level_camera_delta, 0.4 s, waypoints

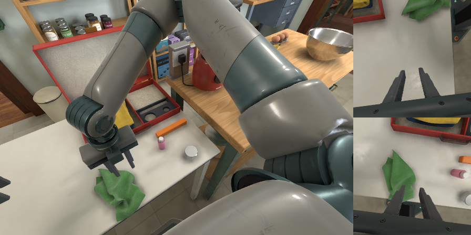R -170 503 212, 0 100 0, 83 0 56, 40. L -481 467 130, 2 100 -3, 56 -3 -83, 39. Base. Camera 624, 0 76 65, 100 0 0

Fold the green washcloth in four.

R441525526500500500500 L500500500 B500500500
